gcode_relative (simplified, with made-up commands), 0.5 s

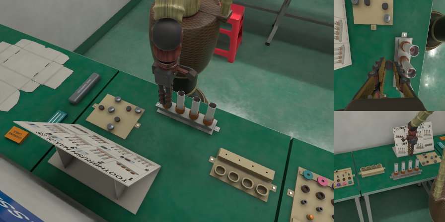R 508 190 183, 0 -1 -100, -99 -12 0, 19. Base. Camera 895 424 787, -47 -29 -84, -50 86 -2

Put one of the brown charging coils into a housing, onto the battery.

G91 G1 X-48.2 Y101.0 Z33.8 A-0.1 B-0.3 C-3.1 S8.6
